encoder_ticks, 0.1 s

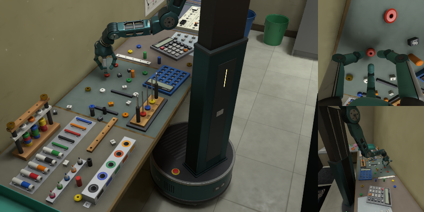R joints -61 15 71 -25 -54 -140, 324 368 49, 0 -1 -100, -87 -50 1, 36, tips 0 -26 152, 23 13 152, -23 13 152. Torso joints 779. Base. Camera -1043 999 1008, 63 -45 -63, -58 -82 0
1351,2218,2858,1768,1438,458,36,0,-26,152,23,13,152,-23,13,152,779,0,0,2048

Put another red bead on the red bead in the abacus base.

1349,2230,2785,1744,1495,496,36,0,-26,152,23,13,152,-23,14,152,779,0,0,2048
